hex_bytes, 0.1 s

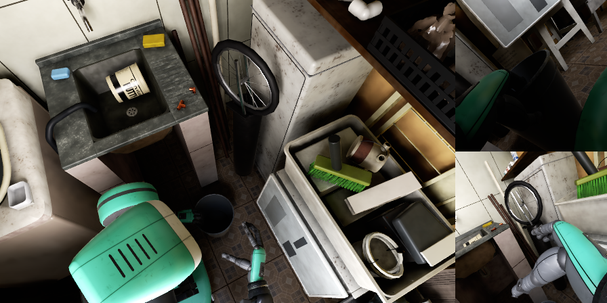R 7 880 114, -67 37 65, 58 -29 76, 96, tips 15 -12 123, 21 106 124, 4 106 125, -13 107 122, -28 104 102. L -211 1560 307, 48 88 1, -88 48 -3, 27, tips 15 -26 125, 21 -67 126, 4 -68 125, -12 -68 122, -28 -69 109. Camera 1820, -2 90 44, 100 2 0

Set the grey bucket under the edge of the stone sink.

800800800800800800000800800800800800800800800800800800800800800800800800800800800800D348017E08008008168008008138008008138007FF80F800
